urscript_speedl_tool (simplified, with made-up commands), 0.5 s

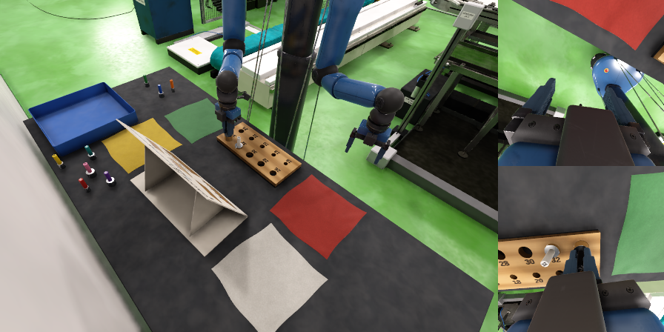R -61 717 823, 0 100 0, -75 0 66, 14. L 427 664 657, 0 100 0, -86 0 52, 94. Base. Camera 786, 2 75 66, 100 -3 0

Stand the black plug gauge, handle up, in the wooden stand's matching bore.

right: speedl(in_tool([-0.001, 0.000, 0.012, 0.00, 0.00, 0.00]), a=5)
right: rq_move(254)
left: speedl(in_tool([0.000, 0.000, 0.000, 0.00, 0.00, 0.00]), a=5)
left: rq_move(0)
set_base([0.000, 0.000, 0.000])
